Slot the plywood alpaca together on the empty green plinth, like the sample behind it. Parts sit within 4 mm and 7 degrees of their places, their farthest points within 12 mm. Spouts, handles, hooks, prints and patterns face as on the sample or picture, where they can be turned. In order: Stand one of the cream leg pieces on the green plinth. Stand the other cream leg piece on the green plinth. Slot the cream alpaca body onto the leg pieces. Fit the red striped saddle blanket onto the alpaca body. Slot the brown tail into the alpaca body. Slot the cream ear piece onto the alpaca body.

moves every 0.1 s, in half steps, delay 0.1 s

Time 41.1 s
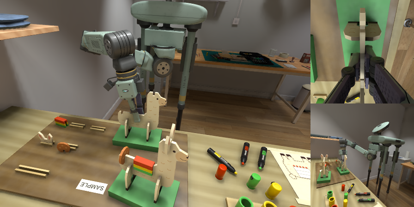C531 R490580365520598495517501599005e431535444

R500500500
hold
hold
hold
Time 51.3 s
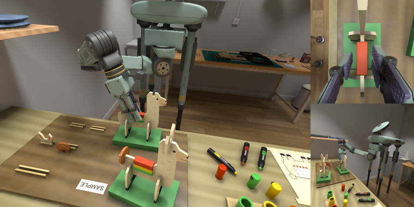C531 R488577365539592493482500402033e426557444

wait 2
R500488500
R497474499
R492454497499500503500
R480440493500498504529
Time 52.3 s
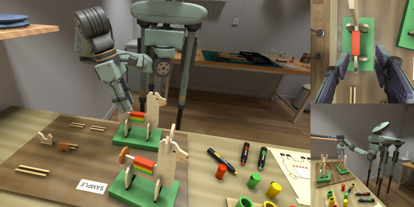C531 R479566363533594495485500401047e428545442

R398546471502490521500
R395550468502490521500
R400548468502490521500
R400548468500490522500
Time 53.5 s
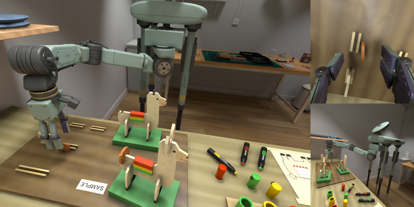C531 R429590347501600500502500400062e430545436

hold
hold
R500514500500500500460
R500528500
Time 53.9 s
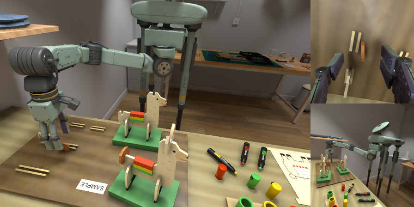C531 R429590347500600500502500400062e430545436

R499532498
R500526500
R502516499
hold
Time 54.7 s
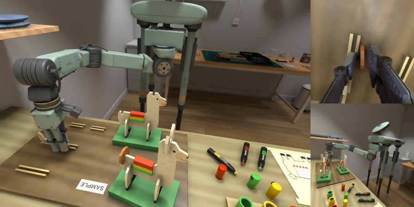C531 R429597347500600500502500400022e429549436

hold
hold
hold
hold
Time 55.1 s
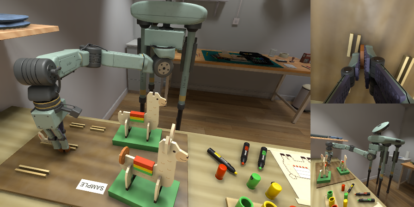C531 R429597347500600500502500400006e429549436

hold
hold
hold
R500488500
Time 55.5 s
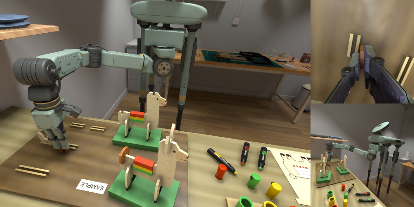C531 R429597347500600500502500400005e429549436

R503472501500498500500
R512448504500490500500
R526432511500478500500
R552428523500458500500
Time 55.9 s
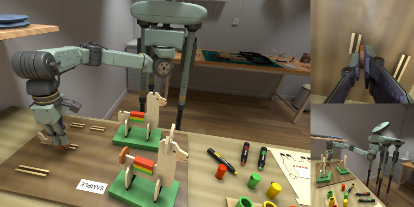C531 R430591348500600500505500400005e430546436

R573432534500438500500e505454524
R588438539500424500500e508444527
R596440542502420499500
R598442543502418499500
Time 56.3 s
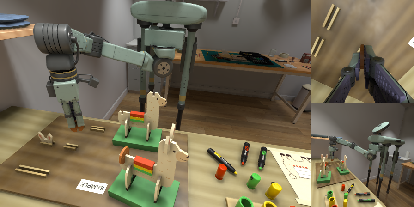C531 R444576354499600499546500411005e431536441

R598442541501420497500
R587450537503428497500
R577460532504436499500
R562476527502446499500e506488493
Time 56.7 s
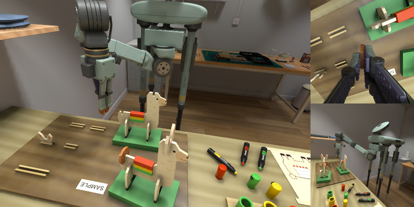C531 R465564363500600499587500451005e432532442

R549492522502458499500e507476508
R531506514501474497500e506482509
R515514505499488498500
R503510501
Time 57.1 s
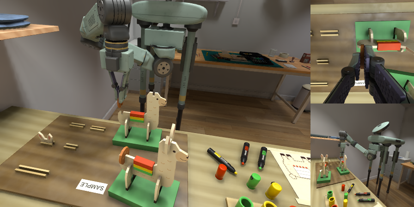C531 R476561367500600500598500481005e434528442

hold
hold
hold
R502510499501500502500
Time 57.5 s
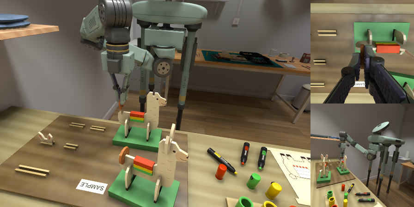C531 R476562368500600500598500483005e434529443

R503518501
R500524500
R498526501
R500524500
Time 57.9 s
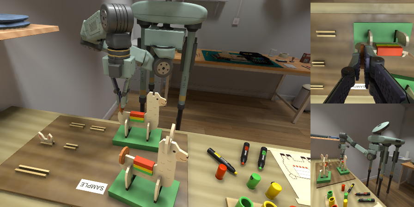C531 R476567368499600500598501483005e433530442

R500522500
R500522500
R500520500
R500522500
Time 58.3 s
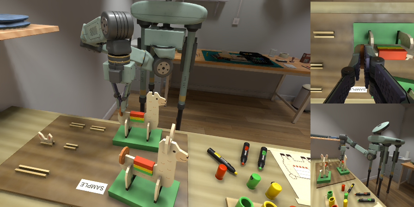C531 R476570368499600500598501483005e432532443

R500526500
hold
hold
R502502499
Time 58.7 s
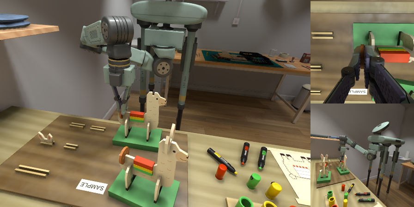C531 R476573368499600500598501483005e432534443

R500500500502500499516
R500500500
hold
hold
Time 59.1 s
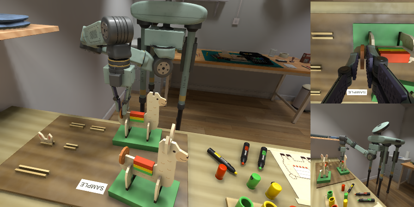C531 R476573368500600501599501483017e432534443

hold
hold
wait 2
R500486500
R497470499500502500540
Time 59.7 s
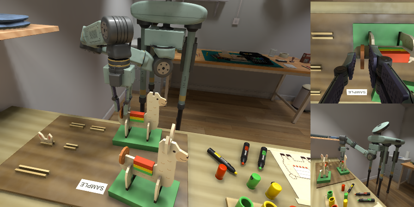C531 R476572368500600501598501483022e432534443

R488454496500510500500
R472448494500520500500
R444470490500538500500
R420502486500556500500
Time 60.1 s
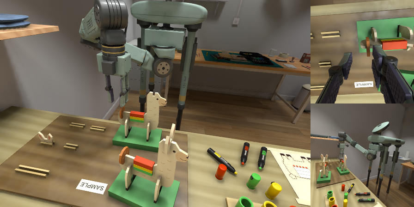C531 R472563367500600500596500472038e433529443

R400526481500568500500e496496527
R391540478500576500500
R387544480499578503500
R386546478499578503500
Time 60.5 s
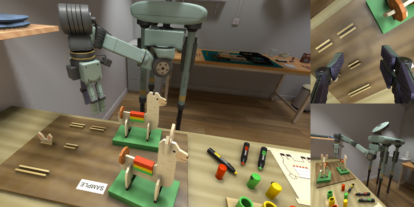C531 R450569363501600501568500427062e432529448

R389546479498576501500
R391544478498576501500
R400542481499570503500
R411540481499564503500
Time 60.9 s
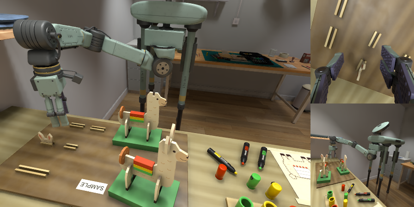C531 R426578358501600501518500402062e431532447

R430536485499550503500
R448530488499536503500
R469526493498522501500
R483520496498512501500
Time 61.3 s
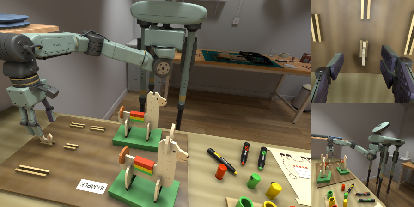C531 R412585355500600500484500401062e431536443

R493512498
hold
hold
hold
R502510499500500500460
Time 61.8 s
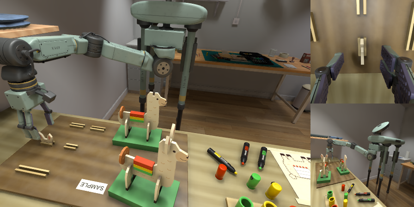C531 R410588355500600500480500402062e430537443

R502522499500498500500
R500536500
R498542501500498500500
R500536500500498500500
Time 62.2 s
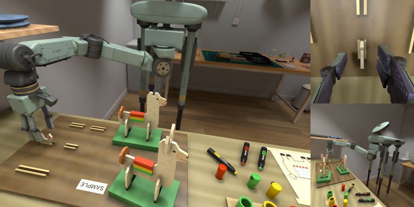C531 R410592355500600500481500402047e430539443

R500522500
R500510500500498500500
hold
hold
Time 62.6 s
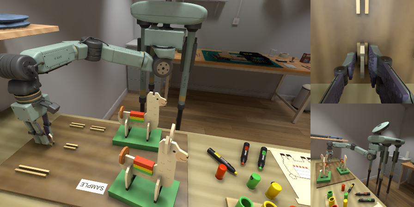C531 R410597355500600500483500402022e429542444

R500500500500500500478
hold
hold
hold
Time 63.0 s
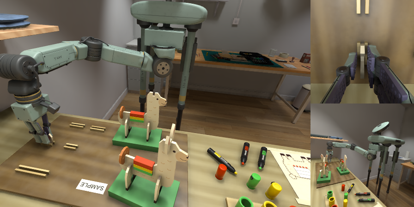C531 R410597355500600500483500401013e429542444

hold
hold
hold
hold
